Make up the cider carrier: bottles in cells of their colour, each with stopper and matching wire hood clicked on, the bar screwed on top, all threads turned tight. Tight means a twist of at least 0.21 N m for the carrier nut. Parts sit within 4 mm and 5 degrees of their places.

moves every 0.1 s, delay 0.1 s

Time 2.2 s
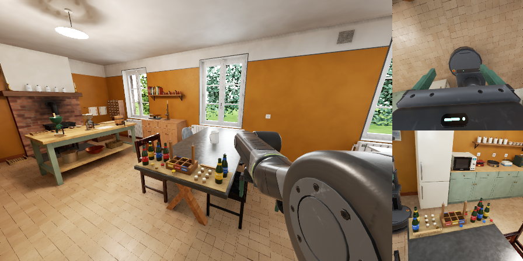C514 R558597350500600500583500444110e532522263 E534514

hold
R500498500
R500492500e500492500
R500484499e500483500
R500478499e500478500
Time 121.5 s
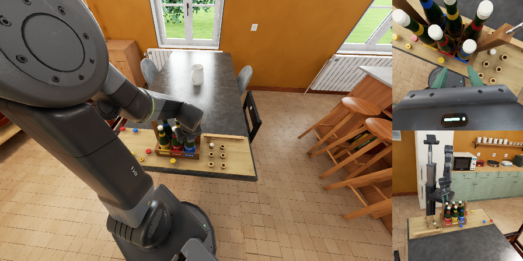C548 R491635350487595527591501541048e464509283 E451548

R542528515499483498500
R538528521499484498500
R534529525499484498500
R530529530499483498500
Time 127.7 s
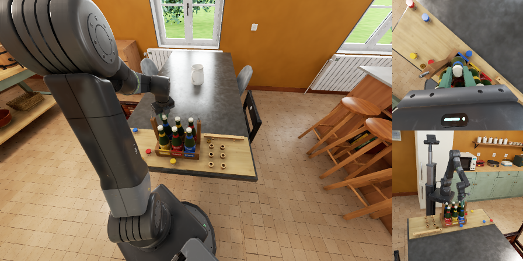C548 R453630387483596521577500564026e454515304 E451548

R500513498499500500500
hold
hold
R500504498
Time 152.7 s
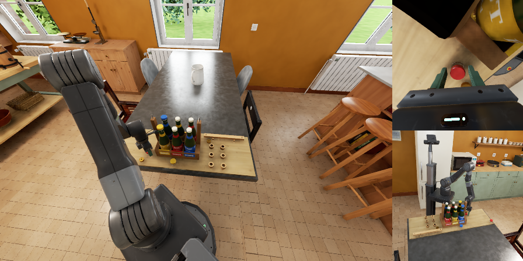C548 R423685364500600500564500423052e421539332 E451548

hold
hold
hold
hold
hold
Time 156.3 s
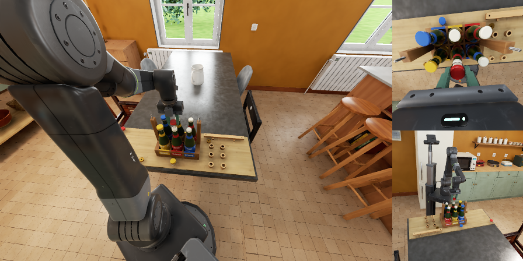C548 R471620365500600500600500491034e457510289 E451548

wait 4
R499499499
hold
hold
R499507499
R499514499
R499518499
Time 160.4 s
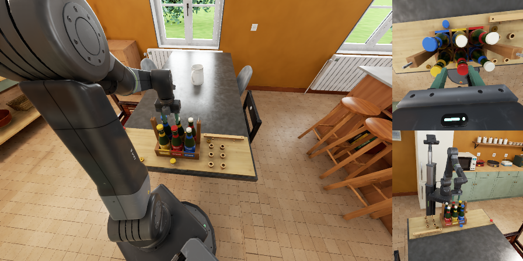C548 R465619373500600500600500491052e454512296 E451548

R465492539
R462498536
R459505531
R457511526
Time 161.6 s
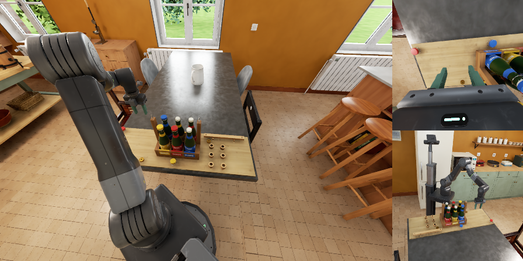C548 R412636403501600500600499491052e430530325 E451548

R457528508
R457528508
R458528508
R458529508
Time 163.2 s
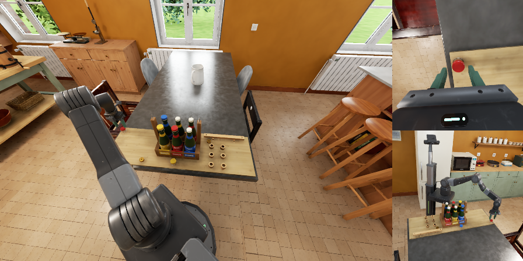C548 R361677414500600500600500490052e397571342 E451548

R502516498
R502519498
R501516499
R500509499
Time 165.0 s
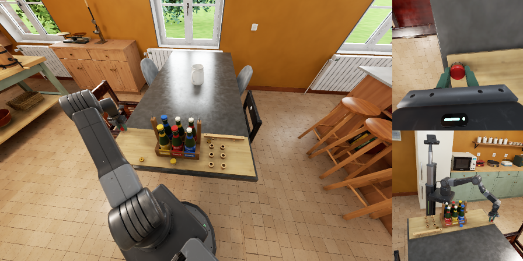C548 R362685413500600500600500490034e396576343 E451548

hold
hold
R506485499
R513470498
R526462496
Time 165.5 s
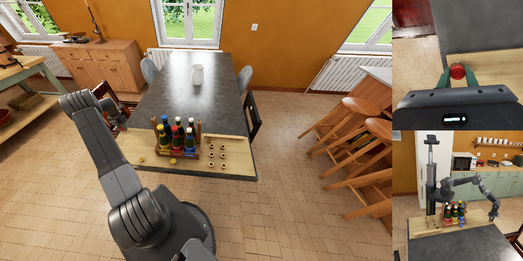C548 R364681413500600500600500491034e398570342 E451548

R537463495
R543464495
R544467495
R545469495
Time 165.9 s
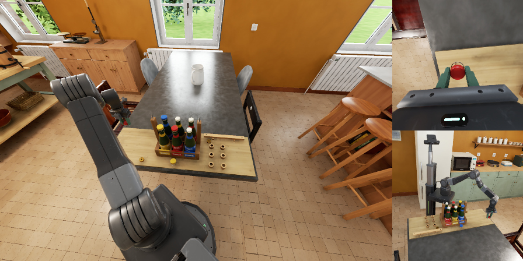C548 R377667412500600500600500490035e407557340 E451548

R546469494
R546469494
R545469494
R545469494
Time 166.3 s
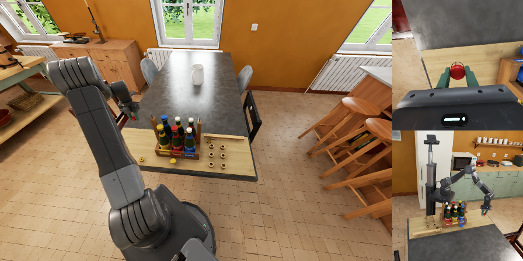C548 R397654410500600500600500490034e419544336 E451548

R546468494
R546468494
R545468494
R545468494
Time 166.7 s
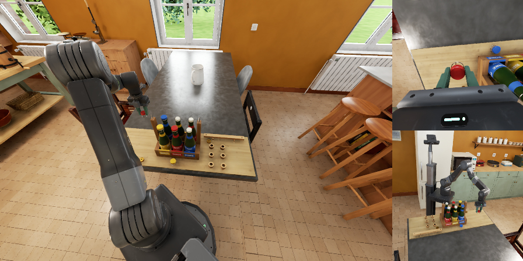C548 R417640408500600500600500490034e431533330 E451548

R545469493
R546472490
R547474488
R548478486
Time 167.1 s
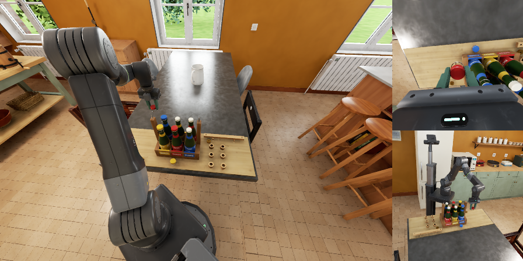C548 R438627405500600500600500490034e442526323 E451548

R549481483
R550485480
R550488478
R549492476
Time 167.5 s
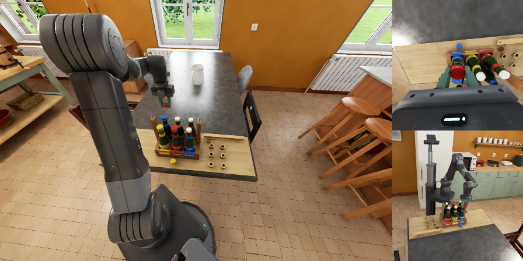C548 R462618398499600500600501490034e454519313 E451548

R548494475
R548498475
R546501476
R536507481
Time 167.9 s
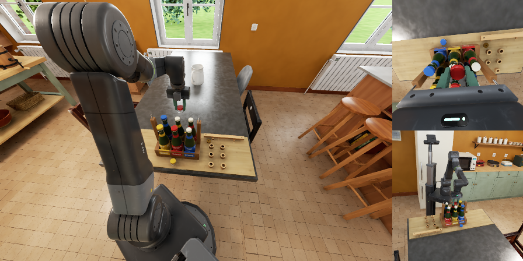C548 R483617387499600500600501490034e462516307 E451548

R524510487
R511508493500500499500
hold
R499499499
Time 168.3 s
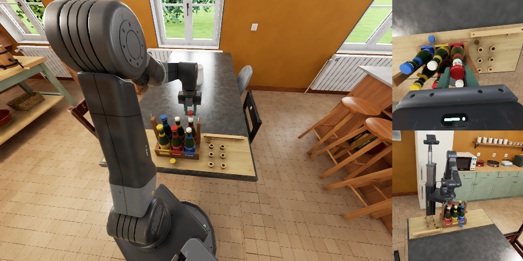C548 R493620383500600500600500490034e464516307 E451548

hold
R500501499
R499507499
R498513498
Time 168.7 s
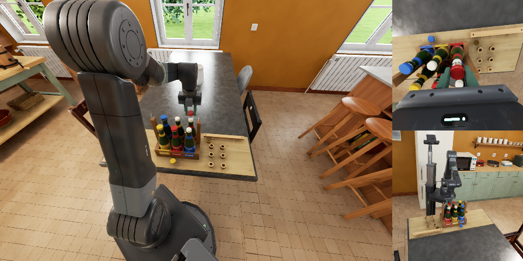C548 R493620383500600500600500490034e464516307 E451548

R499517499
R499518499
R499518499
R499516499
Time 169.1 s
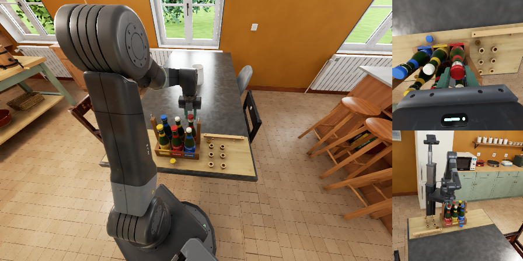C548 R492628383500600500600500490034e464518311 E451548

R500515499
R500513499
R500512498
hold
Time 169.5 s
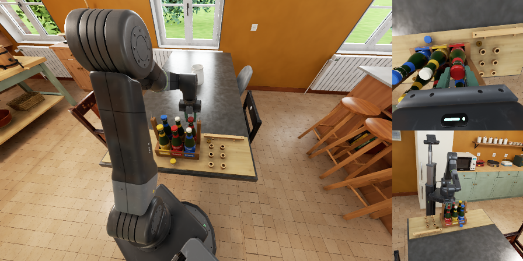C548 R492632383500600500600500491034e465519313 E451548

hold
R499504498
R499497498
R500495498
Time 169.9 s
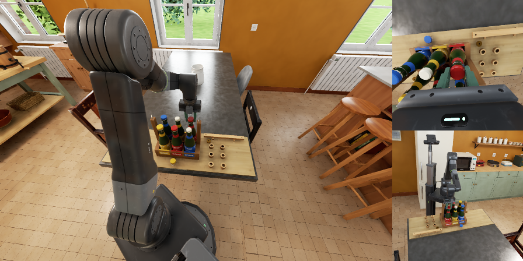C548 R492631383500600500600500491034e464519312 E451548

hold
hold
hold
hold
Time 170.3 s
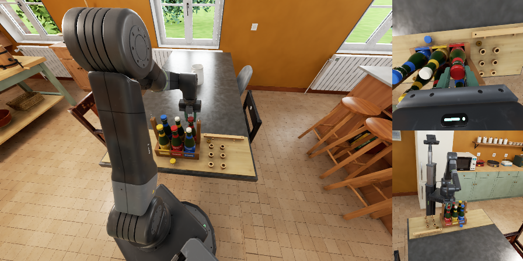C548 R492631383500600500600500490034e464519312 E451548

R499499498
R499500498500500500518
R500500499
R500499499
hold
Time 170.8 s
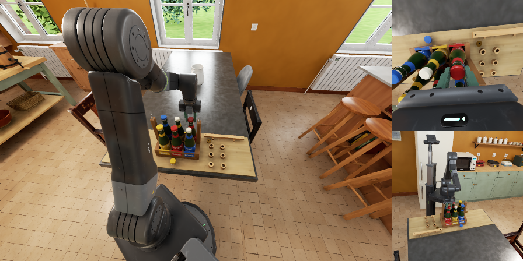C548 R492631383500600501600500490038e464519312 E451548

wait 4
R499500499
hold
R499500499
hold
hold
R499486498
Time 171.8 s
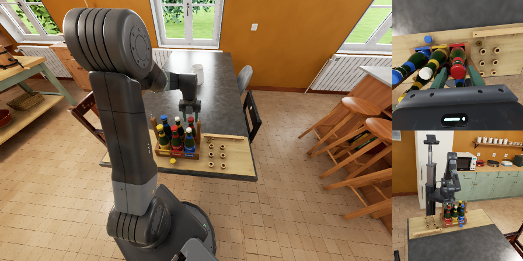C548 R492631383500600500600500490052e464519312 E451548

R497472497
R491469490501500500500
R485475482502500500500
R477482472503500500500
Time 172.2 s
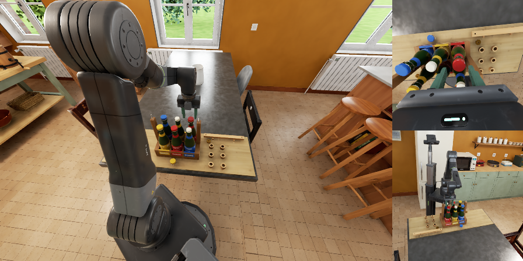C548 R490623381500600501600500490052e463516306 E451548

R471489464504500500500
R470497459504500499500
R472505459504500499500
R475516462505500500500
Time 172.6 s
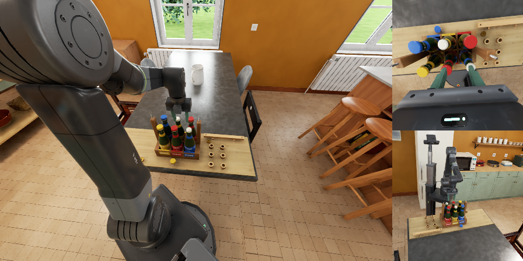C548 R478618364501600507600499490052e458509283 E451548

R476525465504500500500
R478533471504500500500
R481537477504500500500
R486534484503500500500
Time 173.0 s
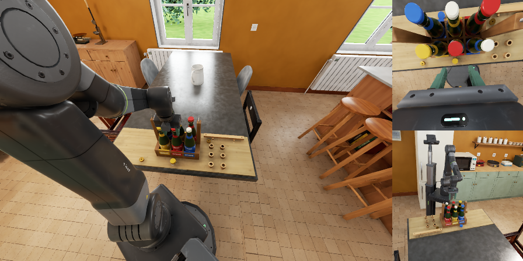C548 R468630350502599514600500490052e456508277 E451548

R490526490503500500500
R494514495
hold
hold
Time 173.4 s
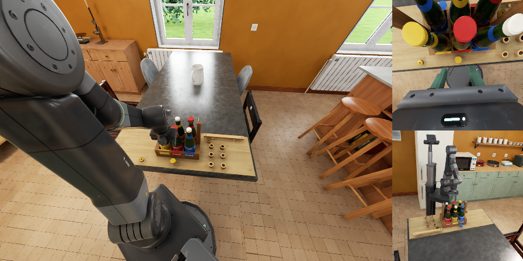C548 R464639347502598518600500490052e455508281 E451548

hold
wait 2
R500500500
hold
R500500500
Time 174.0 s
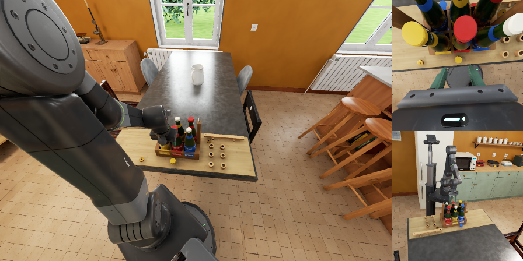C548 R464640347502598517600500490052e455508281 E451548

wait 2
R500501499
R500506499e500506500
R499512500e500513499
R499518500e500519500
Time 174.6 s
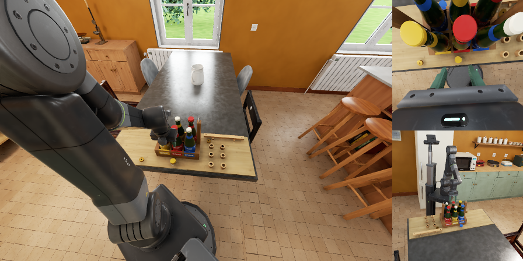C548 R465640347502598517600500490052e455510281 E451548

R500523500e500521503
R500526499e499522506
R500523500e500521503
R499520500e500520500
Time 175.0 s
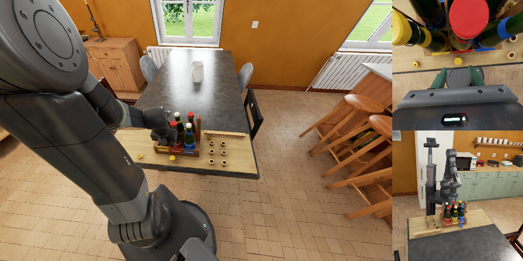C548 R465641347502598517600500490052e455509283 E451548

R499519499e500520499
R500519499e500520499
R500519500e500520500
R500519500e500520500
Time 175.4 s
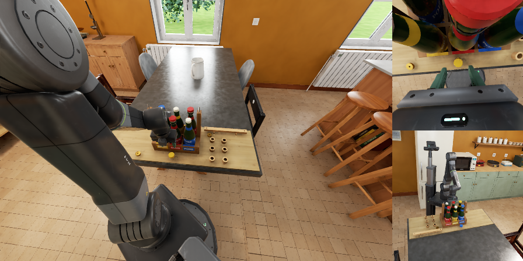C548 R464641347502598517600500490052e455509283 E451548

R500519499e500520499
R500519499e500520499
R499519500e500520499
R499520500e500520500
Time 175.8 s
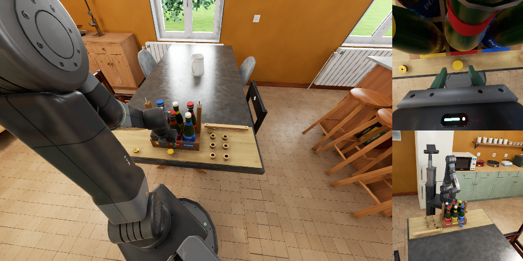C548 R465641347502598517600500490052e455509283 E451548

R500517499e500520497
R500512499e501518492
Re501510494
hold
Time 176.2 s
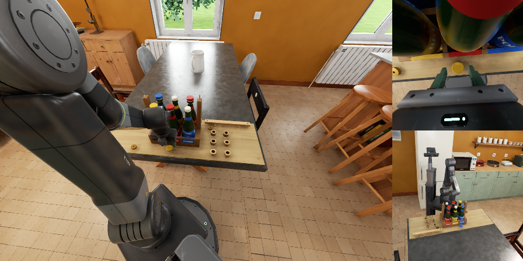C548 R465640347502598517600500490052e455509281 E451548

hold
hold
hold
R500511499
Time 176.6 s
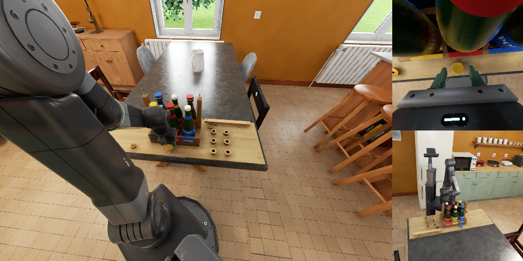C548 R464639347502598517600500490052e455508281 E451548

R500520499
R500521500
R500517499
R500510499
